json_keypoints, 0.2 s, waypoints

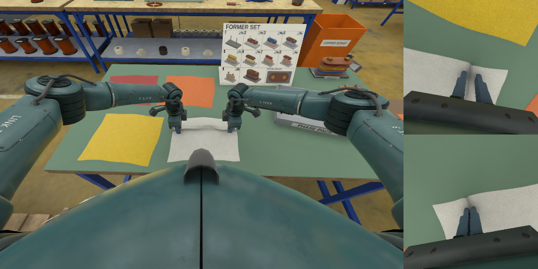R 524 -132 853, 0 -1 -100, -100 1 0, 2. L 528 106 853, 0 0 -100, 100 -1 0, 19. Base. Head 0 55. Camera 100 0 1420, 57 0 -82, 0 -100 0
{"right": {"points": [523.7, -130.8, 973.1, 535.1, -131.6, 853.2, 513.1, -131.5, 853.1]}, "left": {"points": [527.9, 106.0, 973.2, 547.7, 105.8, 853.2, 508.7, 106.2, 853.1]}, "base": [0.0, 0.0, 0.000], "head": [-0.002, 0.962]}

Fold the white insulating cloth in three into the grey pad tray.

{"right": {"points": [524.8, -131.8, 971.1, 537.2, -132.6, 851.1, 513.0, -132.3, 851.1]}, "left": {"points": [528.8, 106.6, 970.3, 546.9, 105.6, 850.3, 511.0, 106.1, 850.2]}, "base": [-0.4, 0.0, 0.000], "head": [0.000, 0.961]}
